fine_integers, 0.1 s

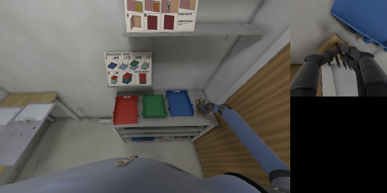R 771 -515 66, 47 -18 -86, 77 56 30, 7, tips 0 -14 177, 15 16 178, -15 16 178. Base. Camera 131 2 980, 62 10 -78, 15 -99 -1
77138,-51543,6572,12638,22942,1035,744,0,-1408,17691,1517,1592,17789,-1517,1579,17784,0,0,0

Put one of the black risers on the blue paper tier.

77141,-51539,6576,12638,22941,1036,11,0,-998,17687,1517,1456,17793,-1517,1183,17784,1,-3,0
